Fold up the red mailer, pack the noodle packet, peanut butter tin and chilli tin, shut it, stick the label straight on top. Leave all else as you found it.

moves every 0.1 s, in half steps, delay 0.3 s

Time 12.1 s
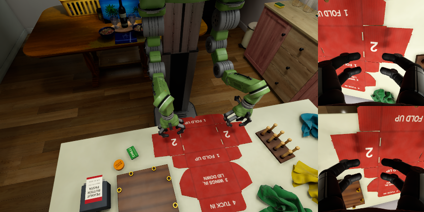C552 R514706363519598493597482516043t518470631i518530631m482530631r482470631e493663441 L600706376484598488598518513044t518530631i518470630m482470630r482530630e595673453

R491562579508498501500 L488562577508500501500
R490560573508498501500 L489560571508500501500
R491548558506500501500 L491548556506500501500
R497532541504500501500 L494532539504500501500
R499516520502500502500 L498516523
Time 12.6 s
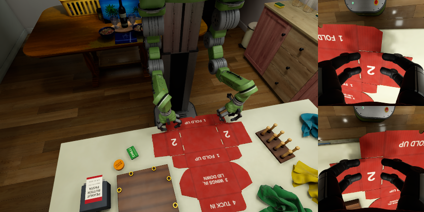C552 R512721382518598500597482515043t518470631i518530631m482530631r482470631e492670456 L597721395483598494598517514044t518530631i518470630m482470630r482530630e591680469

R499506508 L499506508502500500500
hold
hold
hold
hold
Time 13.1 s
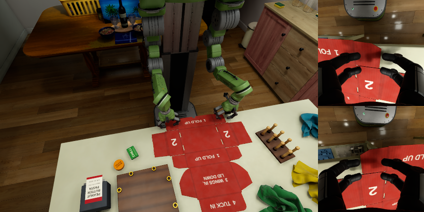C552 R511728389517598502597483515043t518470631i518530631m482530631r482470631e491673464 L596727402483598497597517514044t518530631i518470630m482470630r482530630e589683477

L499498504
R499498504
hold
hold
hold
R500512500 L500514502
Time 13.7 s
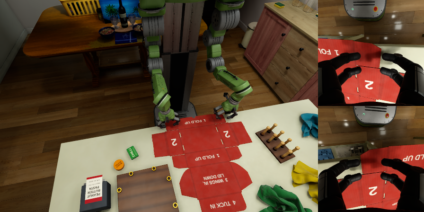C552 R511728389517598502597483515043t518470631i518530631m482530631r482470631e491673464 L596727402483599497597517514044t518530631i518470630m482470630r482530630e589683477

R502526500 L500526502
R502530502 L500528502
R502520502 L500520502500500500500
R507510503 L494512501
R511502504 L488502500
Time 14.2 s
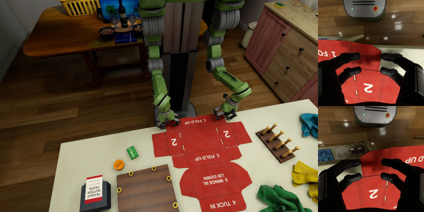C552 R511731389517599503597483515043t518470631i518530631m482530631r482470631e491674464 L596731402483598497597517514044t518530631i518470630m482470630r482530630e589684477

R511496502 L488498500
R507494503 L492496501
R504490501t500502500i500497499m500497499r500504499 L492490501i500503499m500503499r500496499
R505484503t500505499i500494498m500494498r500508498 L492484501t500496499i500506498m500506498r500493498
R507476505 L490476502
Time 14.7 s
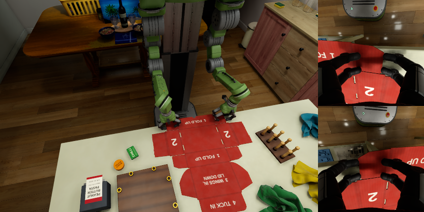C552 R513733389517599502597483515046t518467631i518530631m482530631r482468631e491675464 L595732402483599497598517514046t518533631i518470630m482470630r482532631e589685477

R511472506502500498500 L488472500
R515472508501500494500r500507498 L484474501499500506500i500501500m500501500
R516478512501500492500 L483478505499500508500t500495499r500492498
R512486522t500504499i500501500m500501500r500506498 L483488517499500508500t500495499r500493498
R508496537503502495500i500502501m500502501e497492529 L484496529t500496499i500499501m500499501r500494499e494506525
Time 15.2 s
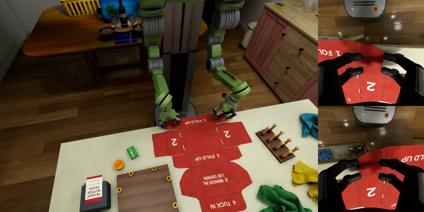C552 R513728390517598502597483514041t518467632i518524629m482524629r482468631e491674464 L594727402484599497598517515041t518533631i518476629m482476629r482532631e589683477

R505502542t500503500r500505499 L485502535501502504500i500498501m500498501
R504504540i500502501m500502501 L487502531
R506504525r500505499 L487504520i500498500m500498500r500495499
Rt500504499 Lt500496499
Rt500505499r500507499 Lr500494499
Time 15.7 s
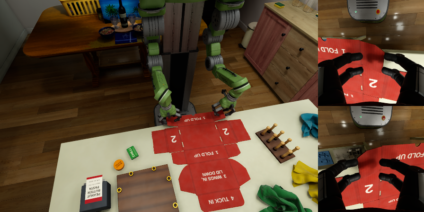C552 R514725396520598503597480514044t518466631i518525630m482525630r482467631e490672469 L593725407480598497597520514044t518534631i518475630m482475630r482533631e588682481

Ri500499500m500499500 Lt500495499i500501500m500501500r500493499
L492502501t500494499r500492499
R505502505 L494502501i500502500m500502500
R492496501501500496500 L507498503499500504500
R481490497i500501500m500501500 L519492503
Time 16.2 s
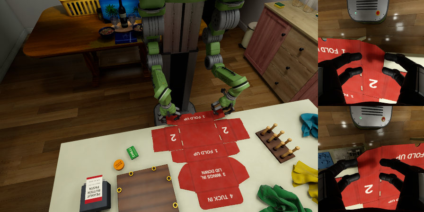C552 R514725397520598503597480513045t518465632i518526630m482526630r482466631e490672471 L592725408480598497597520514045t518535631i518474630m482474630r482534631e588682483

R491476481500500500500t500503499i500501500m500501500 L524480488t500496498
R512466464499500504500i500505501m500505501r500499501 L523468466t500501500i500495501m500495501r500502501
R539470451499500508500i500504501m500504501r500498501 L519472442502500498500t500501500r500503501
R537486464499500506500r500498500 L511486454t500501501
hold
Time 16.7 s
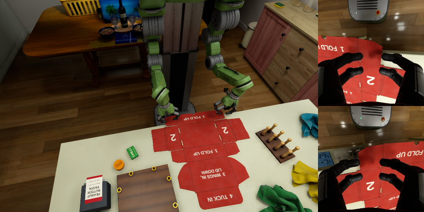C552 R512722395521598503597479513040t518470631i518526630m482526630r482472630e490671470 L596722407479598497597522514038t518529630i518475630m482475630r482527630e588681481

L500500500
hold
hold
hold
L500500500
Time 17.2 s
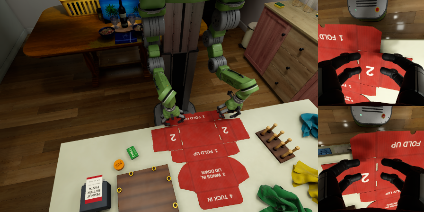C552 R518719389517598503598483514043t518470630i518530631m482530631r482470630e492670462 L598720399479598498597521514044t518530631i518470630m482470630r482530631e591679473

R504500497 L501500496
R516498489498500502500 L503498481
R533496476499500506500 L504496461500500498500
R558496458500500510500 L507498434
R578498443498500512500 L512502411500500498500
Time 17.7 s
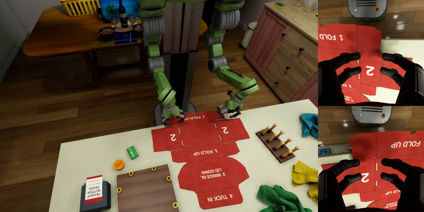C552 R518719388517598503598483514043t518470630i518530631m482530631r482470630e492670462 L598720399479598498597521514044t518530631i518470630m482470630r482530631e591679472

R587500437498500512500 L514504398499500496500
R586506443498500511500 L513506396
R580520457497500509500 L512508401
R567538473497500507500 L511512405497500496500
R547554490 L508520410
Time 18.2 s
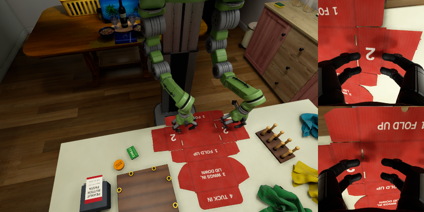C552 R535719375507600502599493514043t518470630i518530631m482530631r482470630e500668447 L601721378481598499597519514044t518530631i518470630m482470630r482530631e595677455

R529560501 L507526420
R511554504 L504524441
R503542504 L504516463
R498534502 L501508484
R497534505
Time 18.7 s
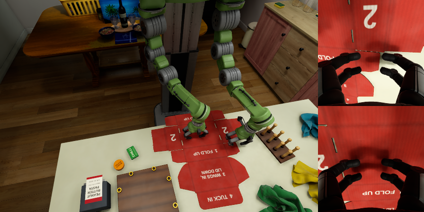C552 R548731370503600502599497514043t518470630i518530631m482530631r482470630e509669437 L604726355483598499598517514044t518530631i518470630m482470630r482530631e598670433

R497536505t500500502r500499502
R497534505502500500500m500501501r500499503
Rt500500503
Rt500501504i500501502r500499504
hold
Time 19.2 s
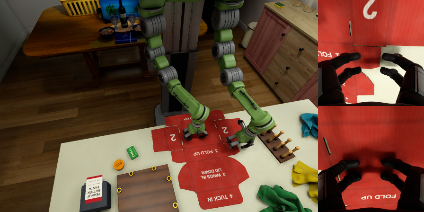C552 R549734370503600499599497514044t518470628i518529629m482529630r482470628e509671437 L604727352483599497598517514044t518530631i518470630m482470630r482530631e599667428

Rt500501505m500502502
Ri500502503r500499505 L501502496
Rt500501505r500498505 L501504492
hold
Rt500500505
hold
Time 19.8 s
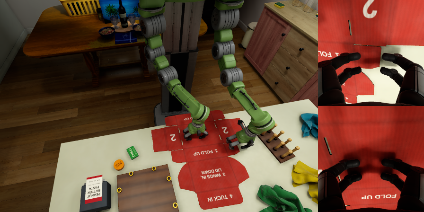C552 R549734370502600499599498513043t518470629i518530630m482530630r482471629e509671437 L604727352483599497598517514044t518530631i518470630m482470630r482530631e599667428

Rt500500505
Rr500496504
R497538505t500500505
Rr500496504
Rr500496504
Ri500502503r500495505
hold
Rt500499505
L502508498
Ri500503502r500494505 L502522498
L500532498
Rt500499505 L500528498
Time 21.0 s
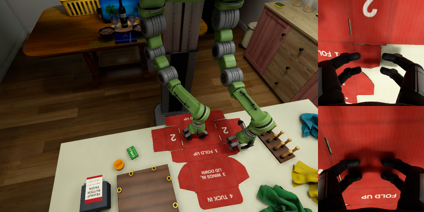C552 R549733370502600499599498513043t519470630i518529631m482530631r482471630e510671437 L604728351483599497598517514044t518530631i518470630m482470630r482530631e599667428

L497520496
L491512495
Rr500493504 L487504494
Ri500504502 L489502496
Rm500501500 L493498497
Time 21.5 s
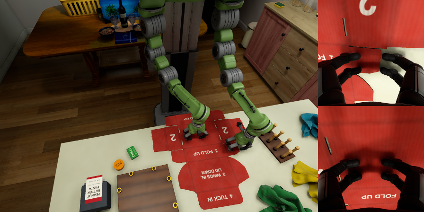C552 R549733370502600499599498513043t519470631i518529631m482530631r482471630e510671437 L604733352483599498598517514044t518530631i518470630m482470630r482530631e599668428

L495492497
Rt499499505 L493486497t500497499
L491480495
L489474496501502504500r500498499
Ri500505502 L487470494500500512500t500495499r500497499
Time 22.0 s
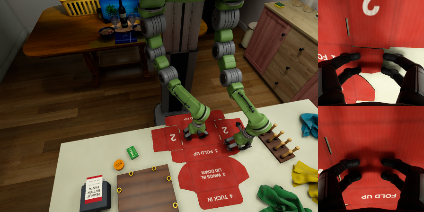C552 R549733370502600499599498513043t519470631i518529631m482531631r482470630e510671437 L603732351483599497598517514046t518532631i518470630m482470630r482531631e598668428

Rm500499500r500494505 L483470493499500516500
L479470493499500518500t500494498r500496499
L472470492499500516500
L464472492498500514500e498496500
L454474489500500512500t500495499r500497500e492498499
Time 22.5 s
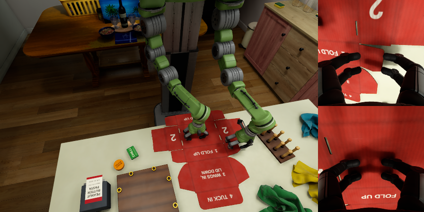C552 R549733370502600499599499513043t518470631i518529631m482531631r482470630e510671437 L601724351478597497596523513046t518533631i518470630m482470630r482532631e599666428

L445480489t500495500e483498497
Rt500499505i500505502 L439492488r500499502e477498496
L433508489t500499502r500501503e473502498
L433524489t500501502e474506500
L442546489t500504503r500506504e476514500
